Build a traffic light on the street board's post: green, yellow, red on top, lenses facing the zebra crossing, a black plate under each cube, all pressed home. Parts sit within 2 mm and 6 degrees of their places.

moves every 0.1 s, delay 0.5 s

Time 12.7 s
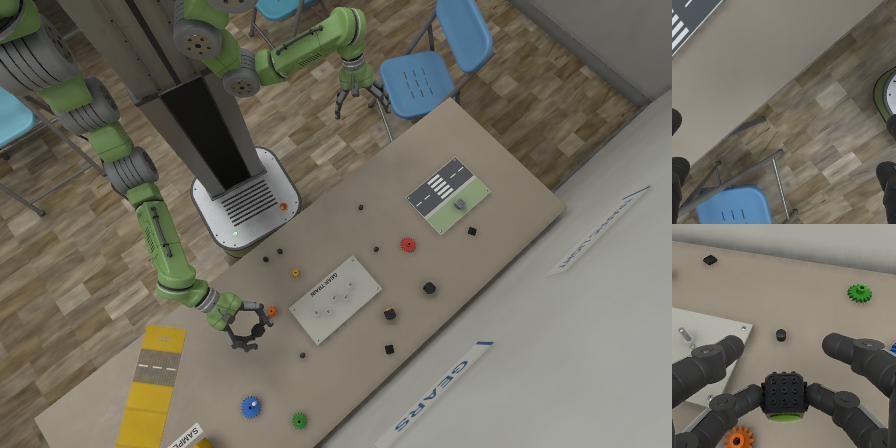C573 R454753255568559456446500416050t518467647i518533647m482522645r482478645e375714351 L522736414523594475403524500126t518574647i518426647m482426647r482574647e438710420

B527538577
B527537575
B526536572
B524533567
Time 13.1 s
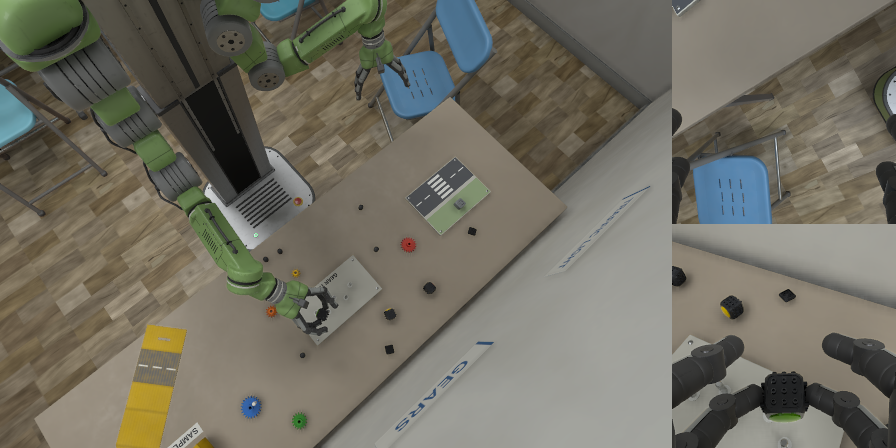C573 R500754267575559470463500407050t518467647i518533647m482521645r482478645e401714347 L537737436527594480404523482126t518574647i518426647m482426647r482574647e452710426

B522529561
B519525552
B516520541
B512515530
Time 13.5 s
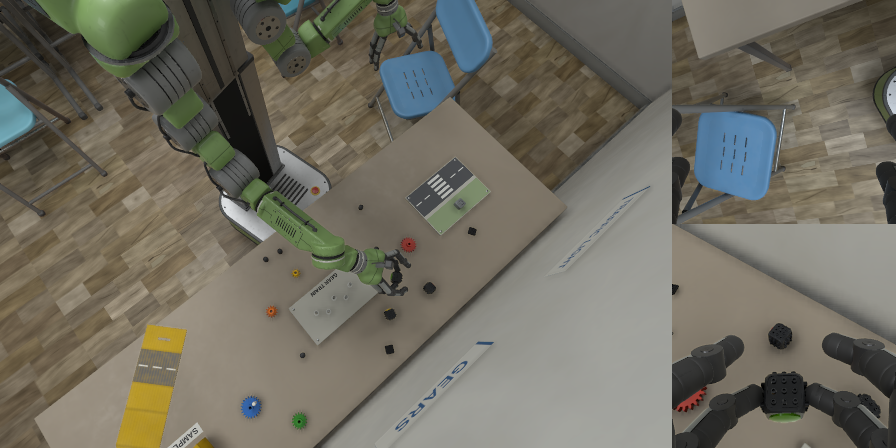C573 R551754294579559488485500401050t518467647i518533647m482521645r482478645e436714349 L549737467531594487411523460126t518574647i518426647m482426647r482574647e467710438

B507508518
hold
hold
hold
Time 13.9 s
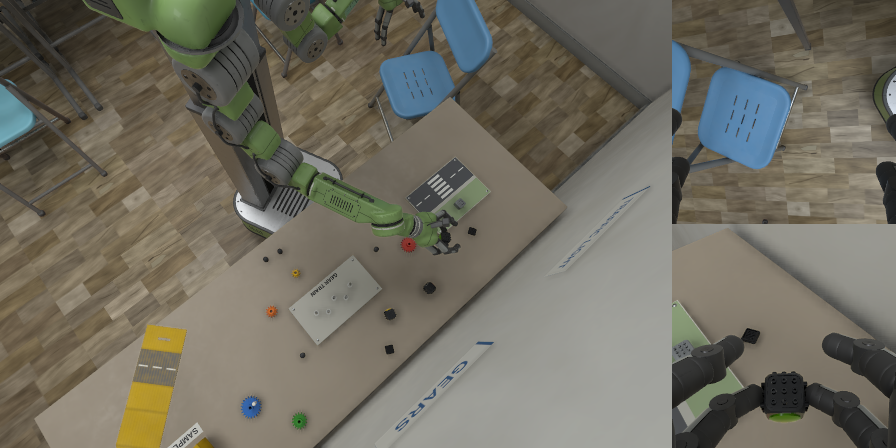C573 R582754320580560500501500400050t518467647i518533647m482521645r482478645e463714357 L552737490532594491419523447126t518574647i518426647m482426647r482574647e478710449

hold
hold
hold
hold
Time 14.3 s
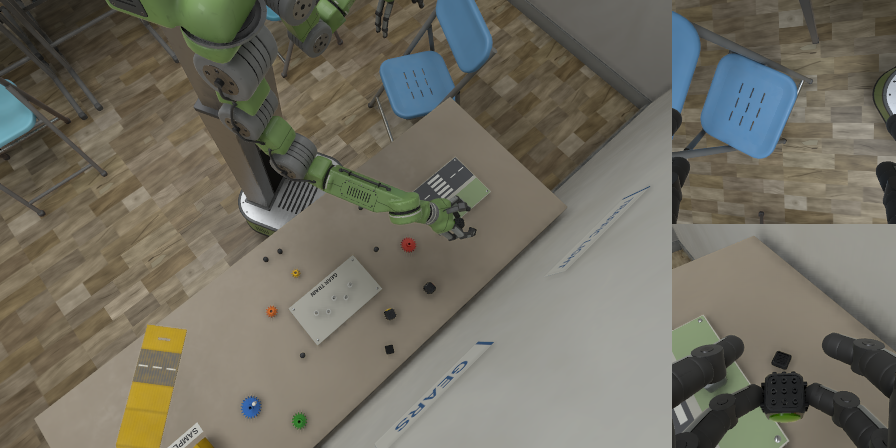C573 R593754331580559505507500400050t518467647i518533647m482521645r482478645e472714360 L553737499533594494422523442126t518574647i518426647m482426647r482574647e481710454

hold
hold
hold
hold
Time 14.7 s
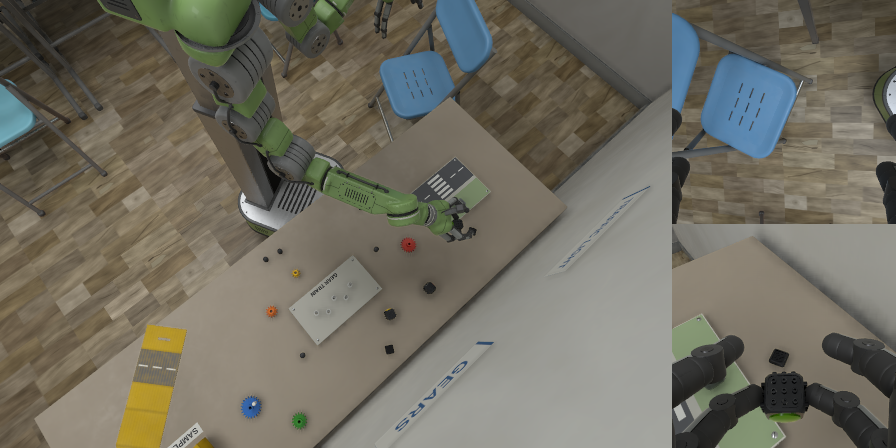C573 R592753330580559505507500400050t518467647i518533647m482521645r482478645e472714360 L552737498533594494422523442126t518574647i518426647m482426647r482574647e481710454

hold
R501500502500501497500
R501502504501503493500
R502505508502505487500
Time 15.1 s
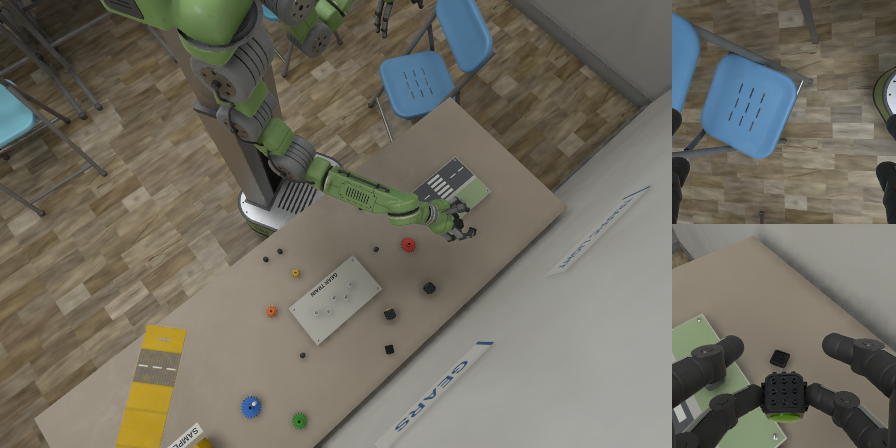C573 R592753330580559505507500400050t518467647i518533647m482521645r482478645e472714360 L552737498533594494422523442126t518574647i518426647m482426647r482574647e481710454

R504507512503508482500
R506510515503512478500
R507511516502515479500
R505512511501515487500
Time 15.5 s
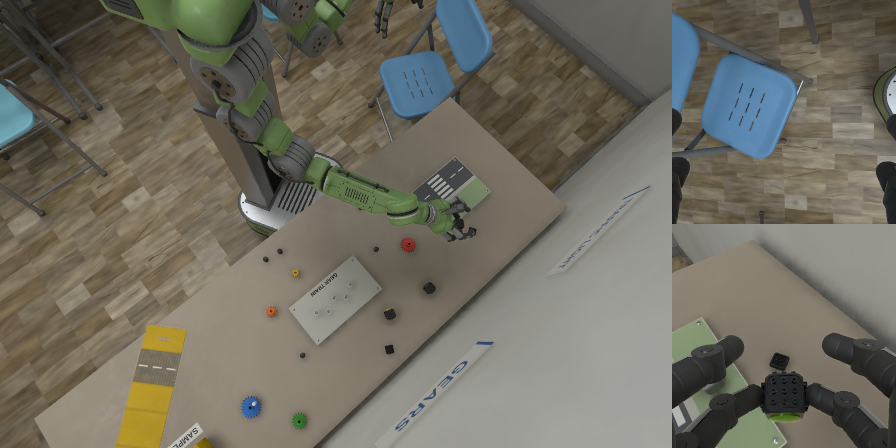C573 R593754330582557504506500400050t518467647i518533647m482521645r482478645e472714360 L552737498533594494422523442126t518574647i518426647m482426647r482574647e481710454

R504509508501513495500
R505504509502511498500
R505501510502511498500
R505501509501512499500
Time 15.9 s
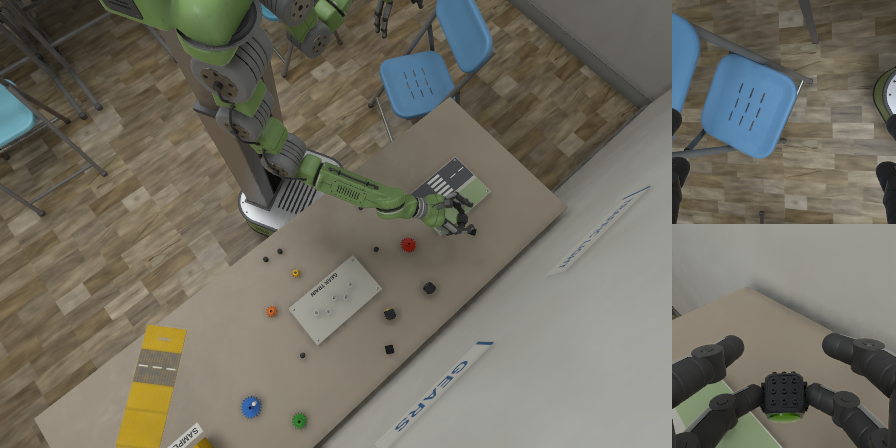C573 R596757336594533494492505400050t518467647i518533647m482521645r482478645e467718364 L552737498533594494422523442126t518574647i518426647m482426647r482574647e481710454

R508503509503515503500
R511506511505518509500e540467510 Le500501500
R512507511506520514500e544469513 Le500502500
R512507511508521517500e547474515
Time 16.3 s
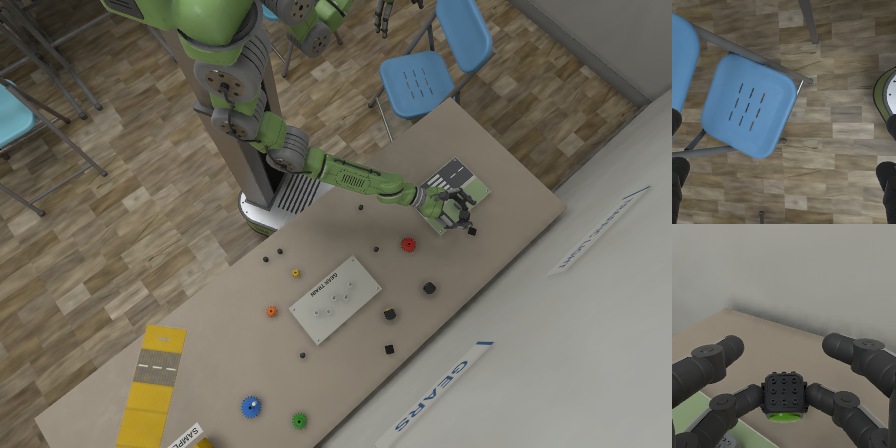C573 R599760339594525476474508404050t518467647i518533647m482521645r482478645e469714366 L552737498533594494422523442126t518574647i518426647m482426647r482574647e481710454

R510505510508520517500e546477514
R508503508507518516500e544480513 Le500497500
R505501505505513513500e535484509
R502500502503508509500e524490505 Le500499500
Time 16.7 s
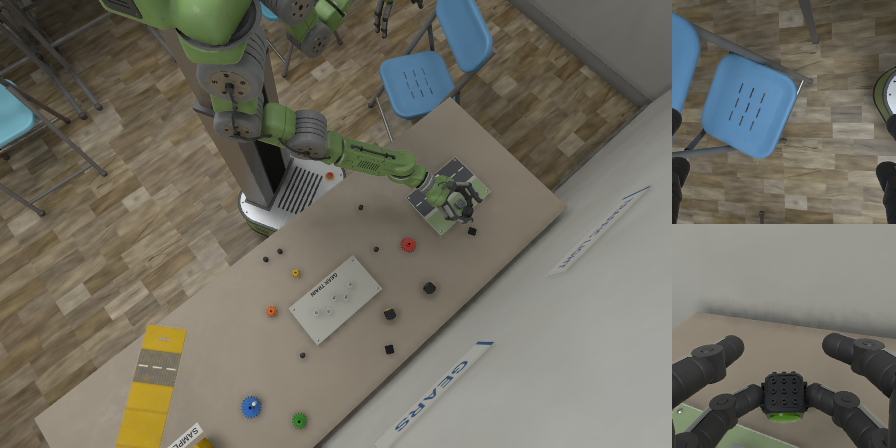C573 R602762343584533457451510413050t518467647i518533647m482521645r482478645e483701369 L552737498533594494422523442126t518574647i518426647m482426647r482574647e481710454

R500500500502504505500
hold
hold
hold
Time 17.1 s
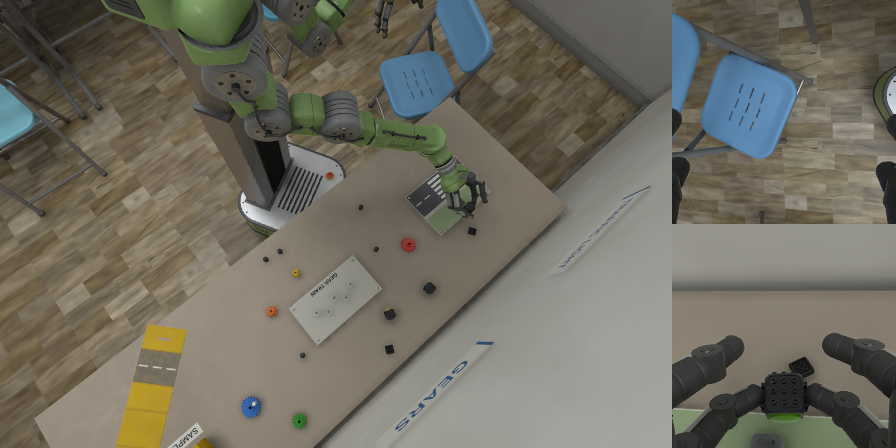C573 R606765346559555441428503431050t518467647i518533647m482521645r482478645e501692375 L552737498533594494422523442126t518574647i518426647m482426647r482574647e481710454

hold
hold
R497500507500501500500
R496501514
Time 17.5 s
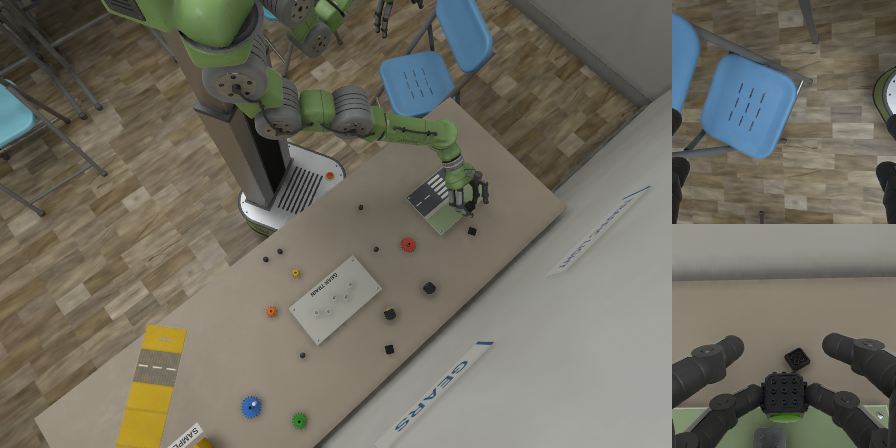C573 R607765347552560439424500435050t518467647i518533647m482521645r482478645e508689376 L552737498533594494422523442126t518574647i518426647m482426647r482574647e481710454

R495503516499501499500
R495506515
R497508510
R499507504
R498506501
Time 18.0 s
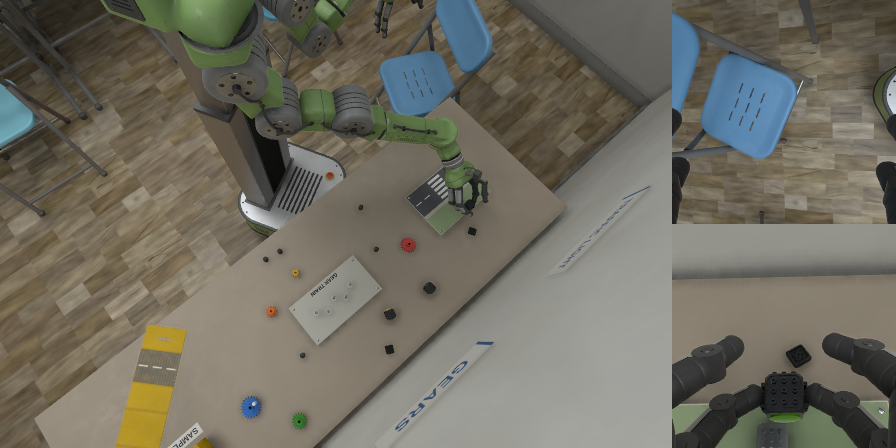C573 R606765349551560439423500436050t518467647i518533647m482521645r482478645e508689377 L552737498533594494422523442126t518574647i518426647m482426647r482574647e481710454

R498504500
R499503499
R499503499
R499502499
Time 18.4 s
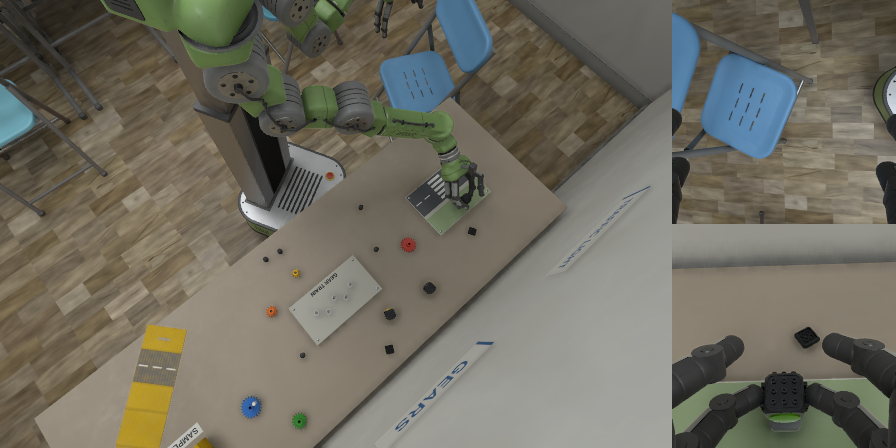C573 R605768354552559438423500436050t518467647i518533647m482521645r482478645e508690380 L552737498533594494422523442126t518574647i518426647m482426647r482574647e481710454

R498504499
hold
hold
hold
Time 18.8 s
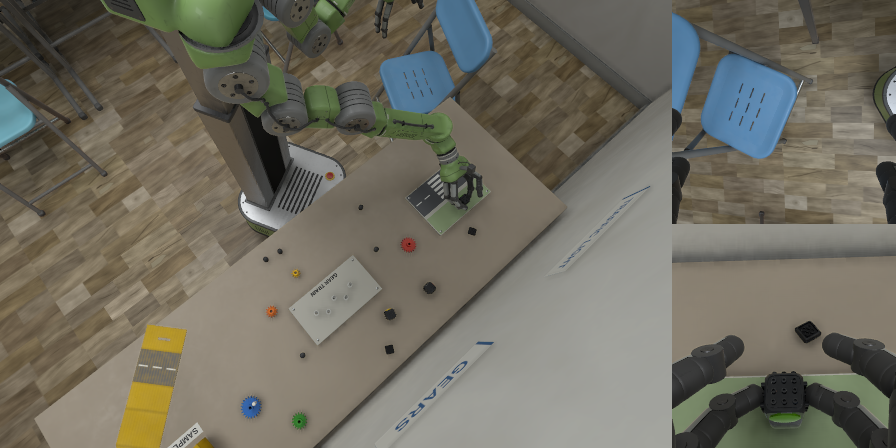C573 R605770354552559438423500436050t518467647i518533647m482522645r482478645e509691381 L552737498533594494422523442126t518574647i518426647m482426647r482574647e481710454

R498499500
R498497500e496503499
R498497500e494505499
R498497500e495505499
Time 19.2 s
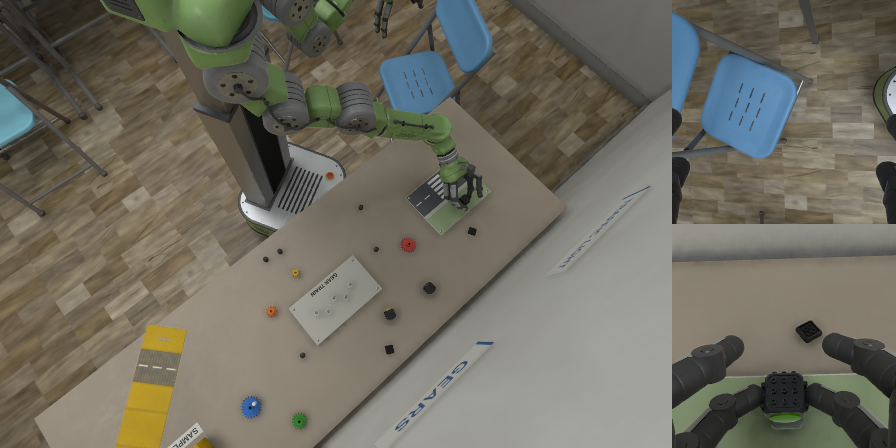C573 R605771354552559438423500436050t518467647i518533647m482522645r482478645e510691381 L552737498533594494422523442126t518574647i518426647m482426647r482574647e481710454

Re497504499
R498501499e499505499
R499503499
R499504499
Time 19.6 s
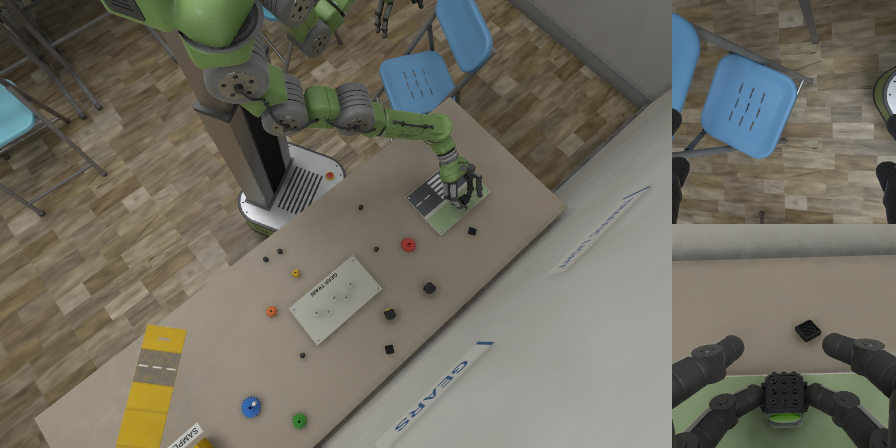C573 R605771354551559438423500436050t518467647i518533647m482522645r482478645e509691381 L552737498533594494422523442126t518574647i518426647m482426647r482574647e481710454

R499504499
R498503499e499505500 Le500499500
Re498505499
hold
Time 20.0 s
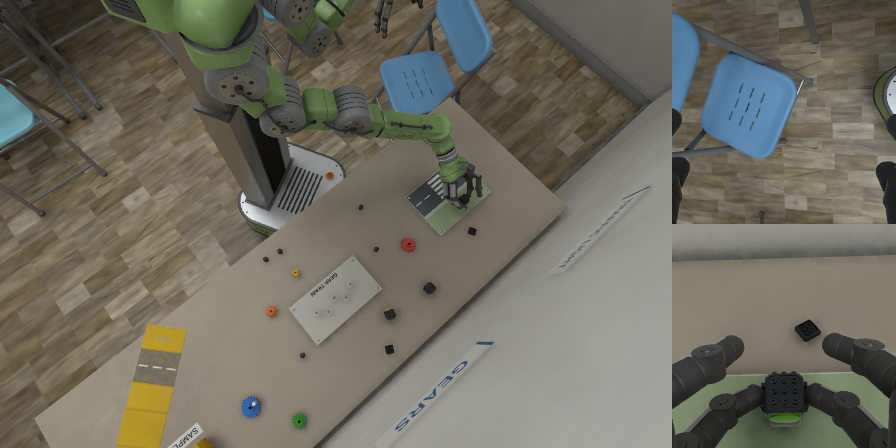C573 R605771354552559438423500436050t518467647i518533647m482522645r482478645e507693380 L552737498533594494422523442126t518574647i518426647m482426647r482574647e481710454

Rm500486495r500514495
R498502499m500495499r500505499
R499500499m500501500r500499500
Rt500498500i500502500m500501500r500499500
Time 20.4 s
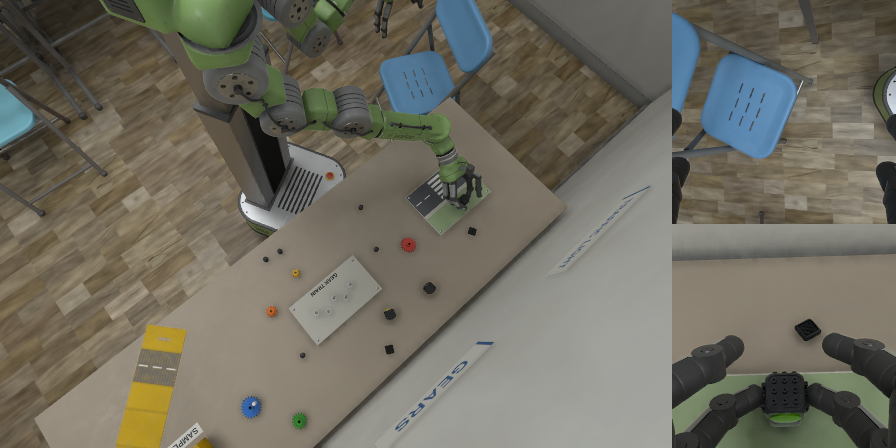C573 R605771354552559438423500436050t518467647i518533647m482522645r482479645e508694380 L552737498533594494422523442126t518574647i518426647m482426647r482574647e481710454

R499499499t500497500i500503500m500501500r500498500
Rt500496500i500504500m500502500r500498500
Rt500496500i500504500m500504500r500496500
Rt500499500i500502500m500503500r500497500
Rt500501500i500499500m500509501r500491501
Ri500499500m500508501r500492501
Rr500493501
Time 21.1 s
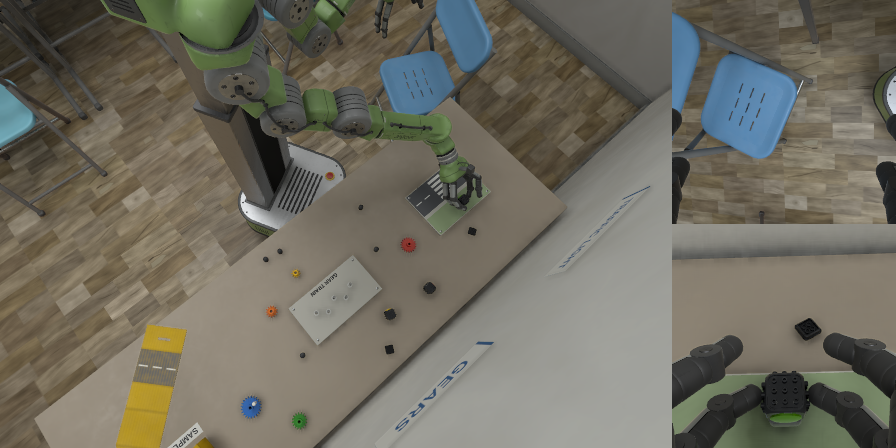C573 R605771354551559438423500436052t518466647i518534647m482524645r482477645e507695380 L552737498533594494422523442126t518574647i518426647m482426647r482574647e481710454

hold
Rm500502500r500498500
hold
Rr500499500
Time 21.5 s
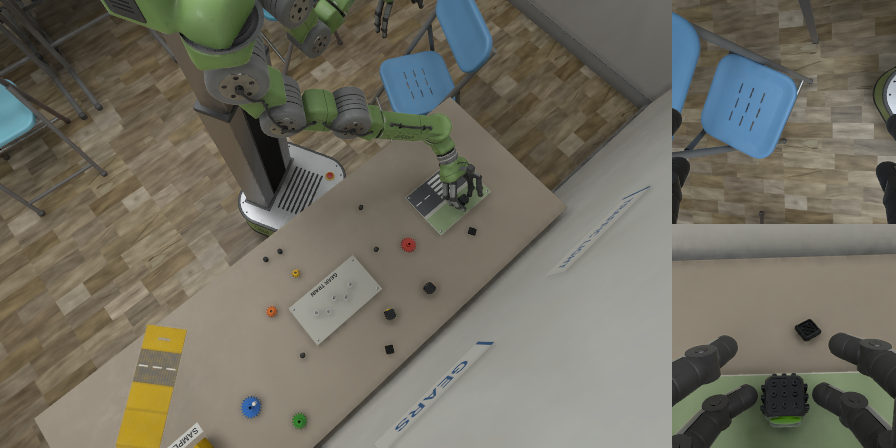C573 R605771354552559438423500436058t518463647i518537647m482528646r482472645e507695380 L552737498533594494422523442126t518574647i518426647m482426647r482574647e481710454

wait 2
R498492500t500502500i500498500m500499500r500501500e495503499
R498484500t500508498i500489498m500489498r500511498e490506498
R497481499t500502500i500498500m500498500r500502500
R495483497t500508499i500490499m500490499r500510499
R491490495496500497500t500498501i500503501m500504501r500496501
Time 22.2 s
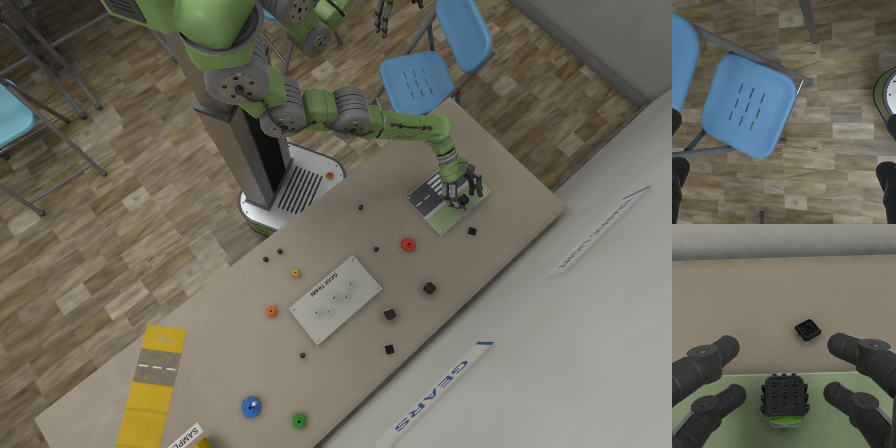C573 R605771354552559438423500436056t518464647i518536647m482535646r482465646e507695380 L552737498533594494422523442126t518574647i518426647m482426647r482574647e481710454

R488497494493500494500
R486501494490501492500
R487501495488501490500
R488502496489500491500
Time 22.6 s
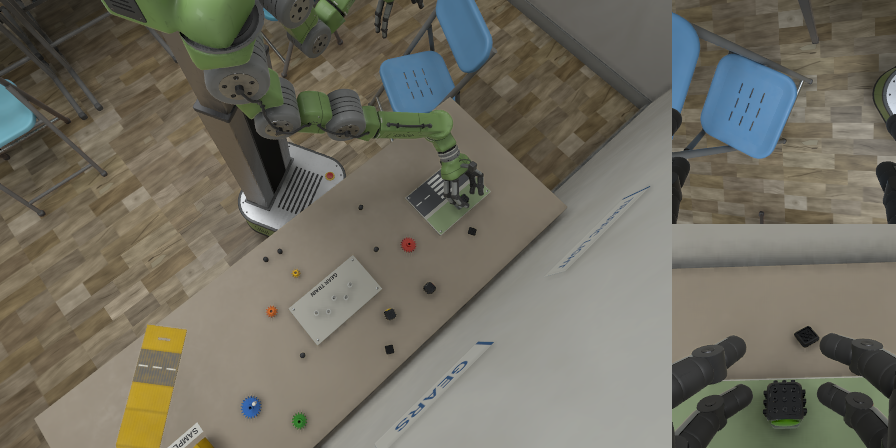C573 R604766355552559438423500436045t518469646i518530646m482529646r482471645e503696379 L552737498533594494422523442126t518574647i518426647m482426647r482574647e481710454

R491502497491499493500
R495503498495500496500
R498504499498500498500
R499504499
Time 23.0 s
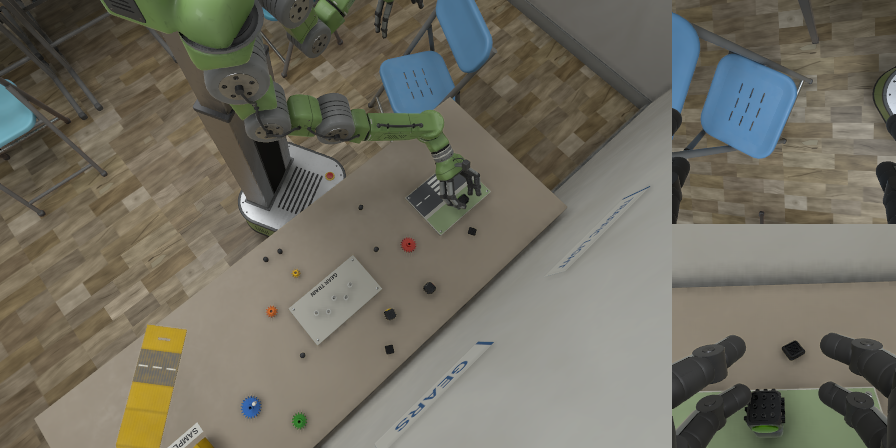C573 R600763352555550433423500436048t518468647i518532647m482532646r482468646e497700379 L552737498533594494422523442126t518574647i518426647m482426647r482574647e481710454

R499505499
R499506498
R499507498
R498509498
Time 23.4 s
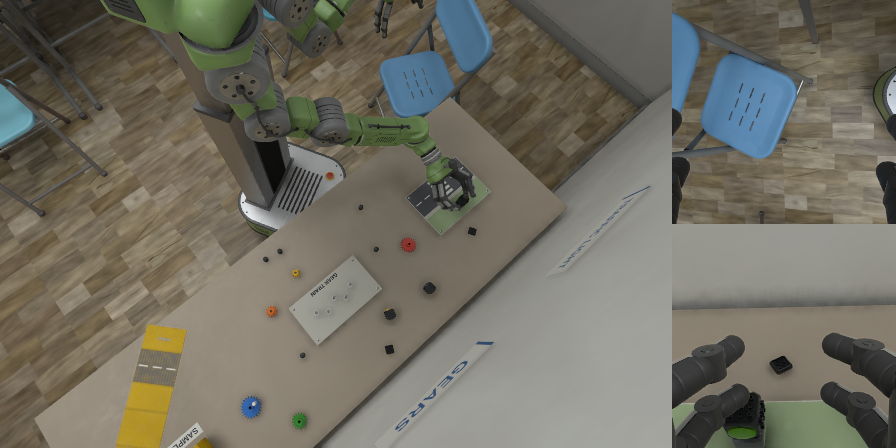C573 R597764351560535428423500436049t518467647i518533647m482533646r482467646e494704380 L552737498533594494422523442126t518574647i518426647m482426647r482574647e481710454

R497512498
R497511498r500498501
hold
hold
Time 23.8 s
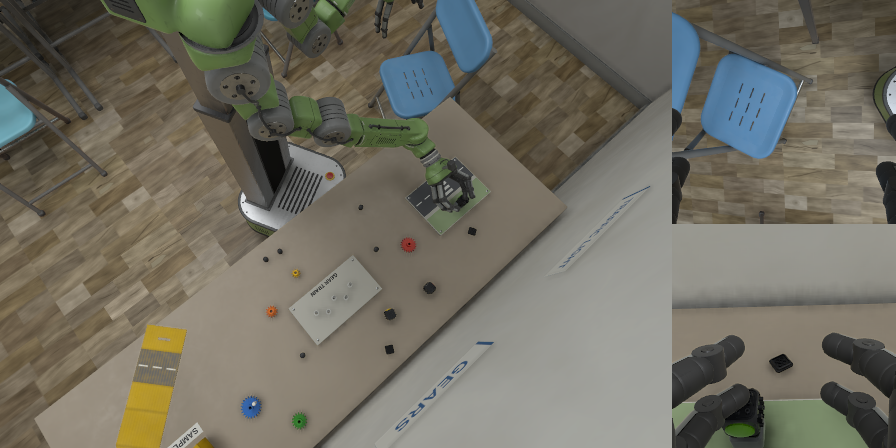C573 R597766350560534428423500436049t518467647i518533647m482533646r482468646e496704380 L552737498533594494422523442126t518574647i518426647m482426647r482574647e481710454

R496514497r500496502
R495519497
R494521497r500494502
R493521496r500492502
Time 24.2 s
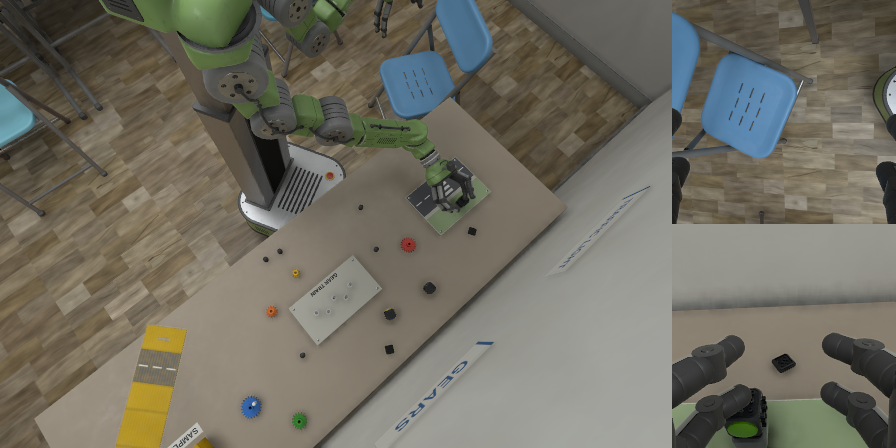C573 R598767351561533428423502436049t518467647i518533647m482533646r482469646e497704380 L552737498533594494422523442126t518574647i518426647m482426647r482574647e481710454

R494517496
R494512496r500490503
R495507497r500490503
R497502498
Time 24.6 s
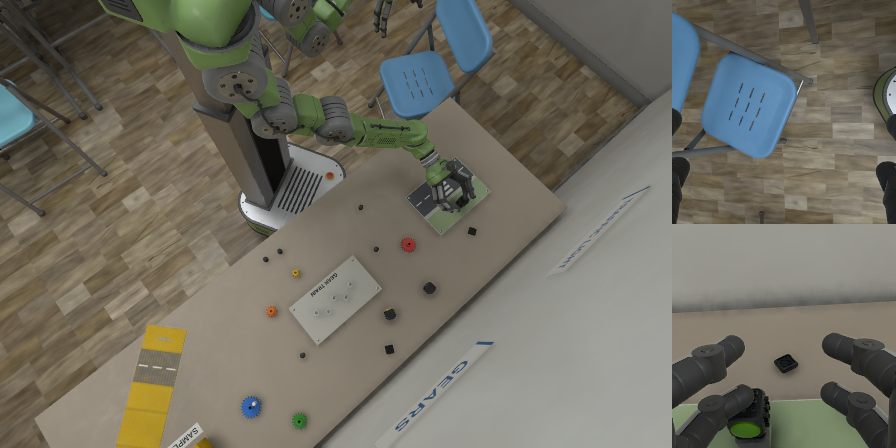C573 R598767351562532428423504436049t518467647i518533647m482533646r482471645e498704380 L552737499533594494422523442126t518574647i518426647m482426647r482574647e481710454

R499497498r500491502
R500493499
Rr500495500
R498498500r500504499
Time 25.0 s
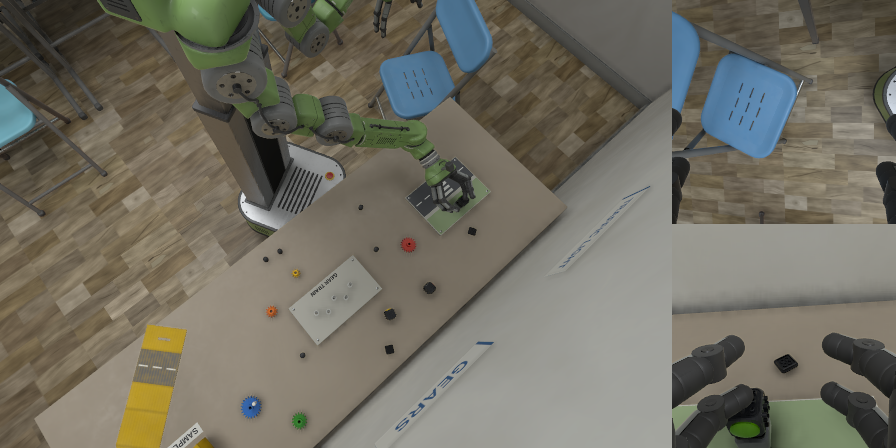C573 R598767351562532428423504436049t518467647i518533647m482533646r482470646e497705380 L551737499533594494422523442126t518574647i518426647m482426647r482574647e481710454

R498503500r500506498
R498507499
R498507499r500503499
R498506499r500502500
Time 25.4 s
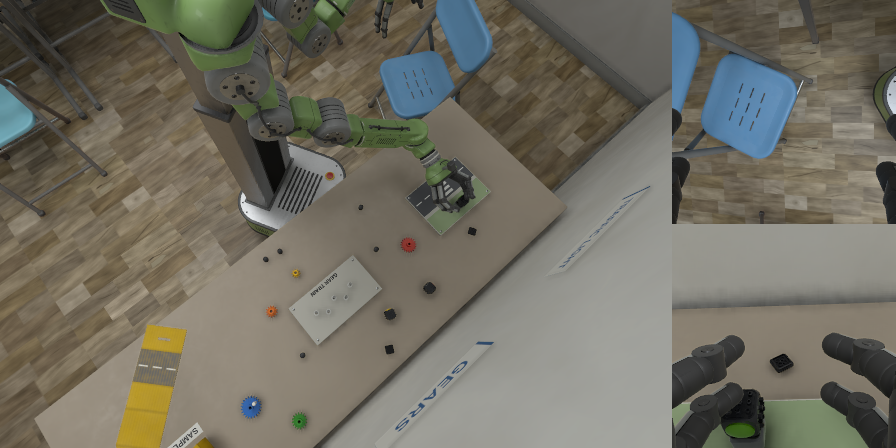C573 R597766350560534428423501436049t518467647i518533647m482533646r482462648e495705380 L552737498533594494422523442126t518574647i518426647m482426647r482574647e481710454

Rr500502500
R497503498
R497496498
R498488499
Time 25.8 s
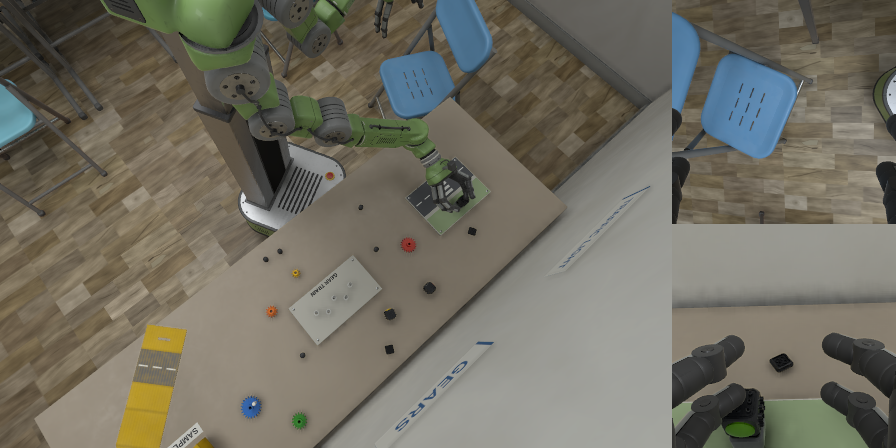C573 R597767350560534428423500436049t518467647i518533647m482533646r482464647e496705380 L552737498533594494422523442126t518574647i518426647m482426647r482574647e481710454

R500480503
R500478507
R500479512
R501481517
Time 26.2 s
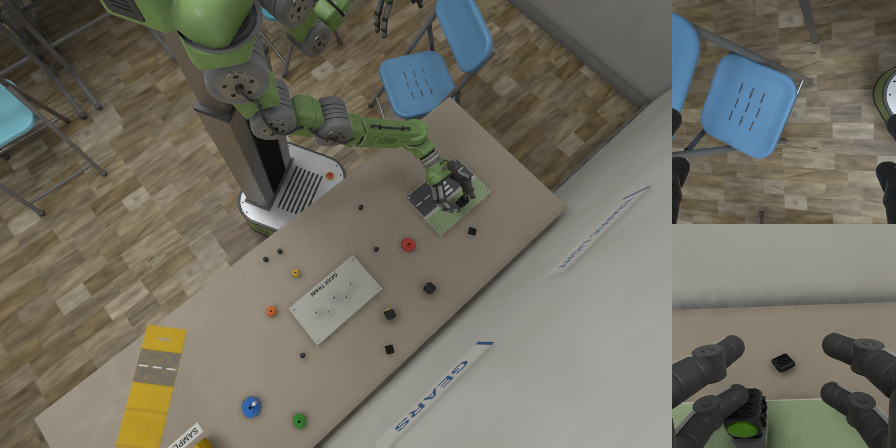C573 R598767350561534428423501436049t518467647i518533647m482533646r482466646e497704380 L552737498533594494422523442126t518574647i518426647m482426647r482574647e481710454

R501485517
R500490515
R500494508
hold
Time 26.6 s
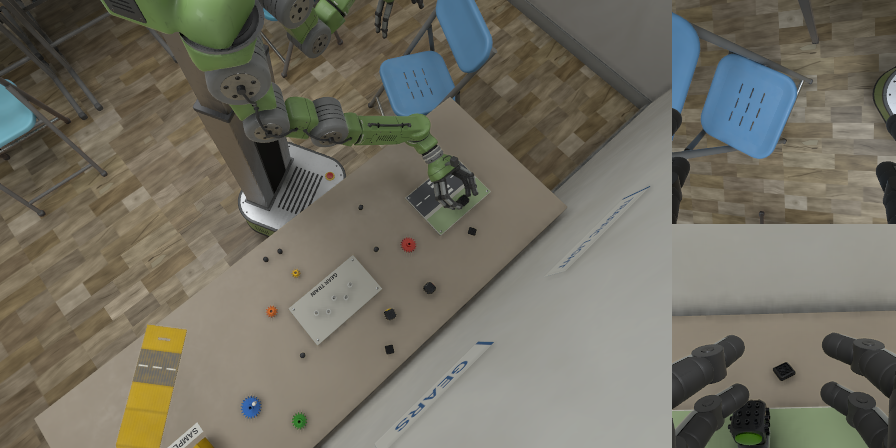C573 R598760352560534428423500436049t518467647i518533647m482533646r482467647e493704380 L552737498533594494422523442126t518574647i518426647m482426647r482574647e481710454

hold
hold
hold
R496498496
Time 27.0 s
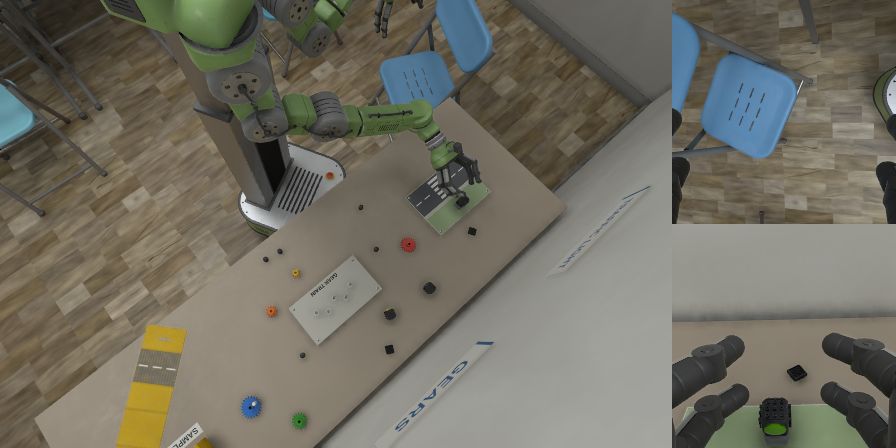C573 R598754359560534428423500436049t518467647i518533647m482533646r482467647e493702382 L552737498533594494422523442126t518574647i518426647m482426647r482574647e481710454

R492496490501501500500
R486497480502502501500
R481498471502503501500
R477500463502504501500
R474501459502505502500
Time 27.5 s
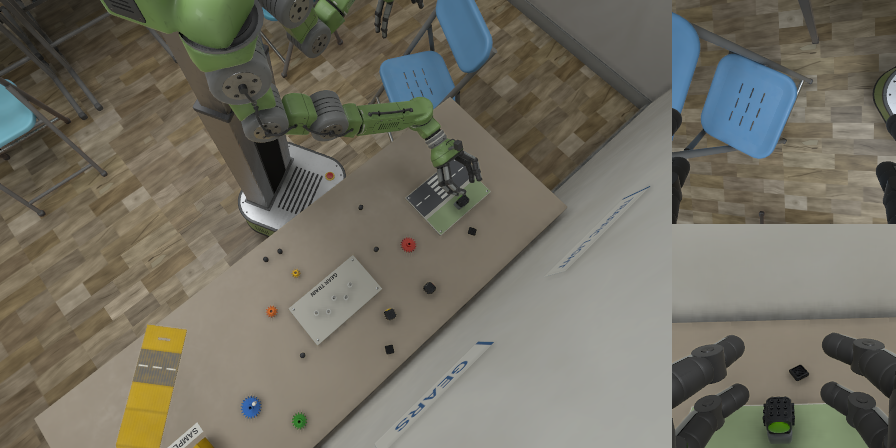C573 R598753359560534428423500436049t518467647i518533647m482533646r482467647e493702383 L552737498533594494422523442126t518574647i518426647m482426647r482574647e481710454

R473502458502504502500
R473503459502504501500
R473504459502505501500e480499489 Le500501500
R473504459502505501500
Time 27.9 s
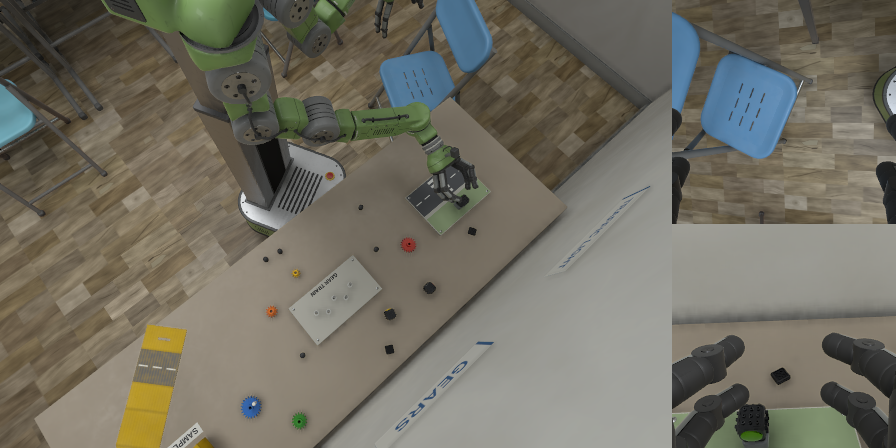C573 R593752352558537427422500438049t518467647i518533647m482533646r482467647e487703378 L552737498533594494422523442126t518574647i518426647m482426647r482574647e481710454

R473505459502504502500
R474505459502504502500
R474506459502505501500
R474507459502505501500
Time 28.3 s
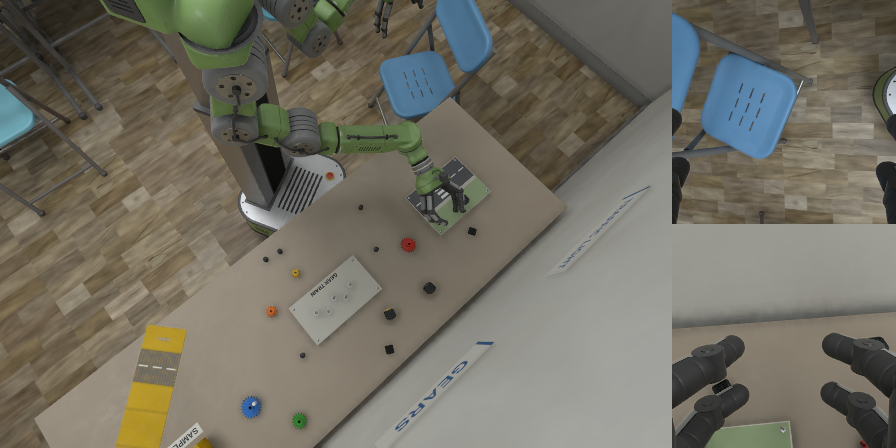C573 R582754334552541425418500443049t518467647i518533647m482533646r482467647e476705372 L552737498533594494422523442126t518574647i518426647m482426647r482574647e481710454

R473507460502504501500
R473507460502504501500
R474509460502504502500
R474509460502504502500
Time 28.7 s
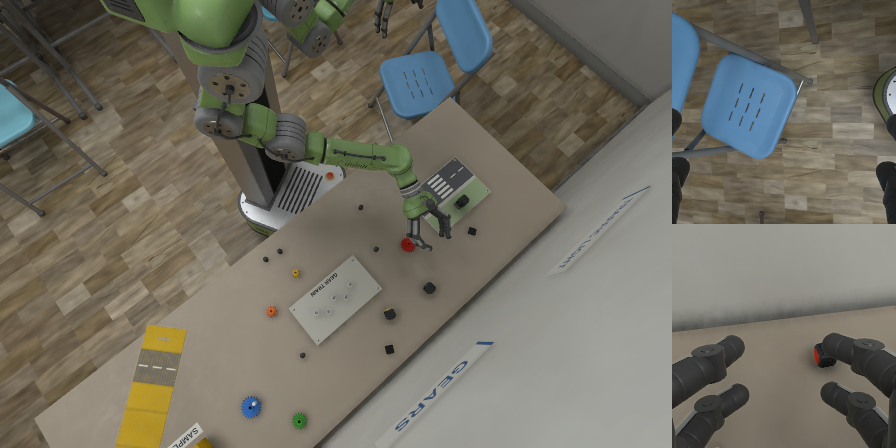C573 R571756315546545424415500448049t518467647i518533647m482533646r482467647e468705368 L552737498533594494422523442126t518574647i518426647m482426647r482574647e481710454

R474510460502505501500
R474511461502505501500
R477511465502504501500
R480511470502503501500
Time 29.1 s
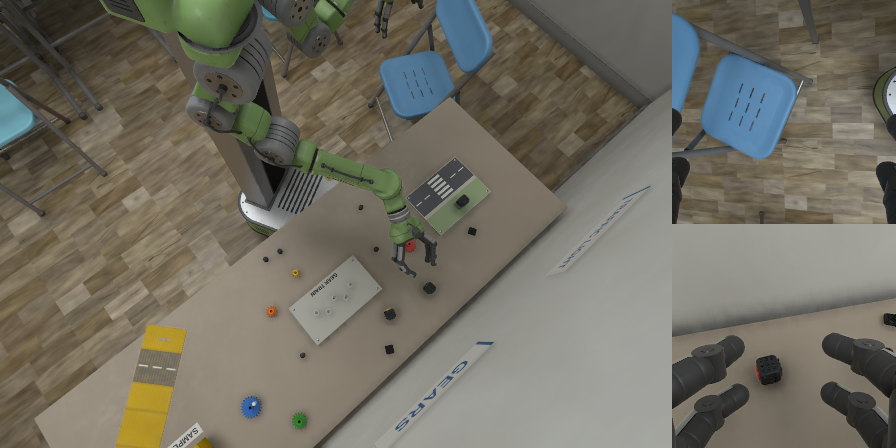C573 R559760297541549423411501454049t518467647i518533647m482533646r482467647e464705366 L552737498533594494422523442126t518574647i518426647m482426647r482574647e481710454

R485508478501502501500
R491504487501502500500
R495502495
hold
